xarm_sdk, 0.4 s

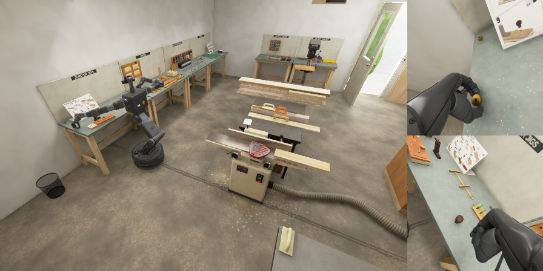R 337 -430 1067, 0 0 -100, 88 47 0, 0, tips 21 44 80, 17 48 125, 6 44 75, -10 40 67, -22 38 60. L 611 561 866, 0 0 -100, -91 -41 0, 31, tips 15 -24 124, 24 -70 125, 6 -70 125, -10 -40 66, -22 -39 59. Base. Camera -1913 1684 2289, 36 -72 -59, -90 -44 -1
right.set_servo_cartesian([337.4, -430.3, 1066.9, -180.0, -0.2, 118.3])
right.set_gripper_position(0)
right.move_thumb(21.3, 44.4, 80.0)
right.move_index(17.1, 48.4, 124.7)
right.move_middle(6.2, 43.8, 74.6)
right.move_ring(-9.8, 40.4, 66.6)
right.move_little(-22.2, 38.3, 60.1)
left.set_servo_cartesian([610.6, 560.9, 866.5, -179.9, -0.2, -65.6])
left.set_gripper_position(276)
left.move_thumb(14.8, -23.8, 123.9)
left.move_index(23.9, -70.1, 125.2)
left.move_middle(6.3, -69.9, 124.8)
left.move_ring(-9.7, -40.1, 66.2)
left.move_little(-21.6, -39.5, 59.0)
base.move(0.0, 0.0, 0.0)

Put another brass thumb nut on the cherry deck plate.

right.set_servo_cartesian([337.2, -430.2, 1067.0, -180.0, -0.2, 118.3])
right.move_thumb(21.4, 44.4, 80.4)
right.move_index(17.6, 48.5, 124.6)
right.move_middle(6.3, 43.7, 75.0)
right.move_ring(-9.7, 40.3, 66.9)
right.move_little(-22.2, 38.3, 60.0)
left.set_servo_cartesian([610.7, 561.1, 866.6, -179.9, -0.2, -65.6])
left.set_gripper_position(193)
left.move_thumb(14.8, -28.2, 123.9)
left.move_index(23.9, -64.1, 125.2)
left.move_middle(6.2, -63.9, 124.8)
left.move_ring(-9.7, -40.1, 66.4)
left.move_little(-21.4, -39.5, 59.0)
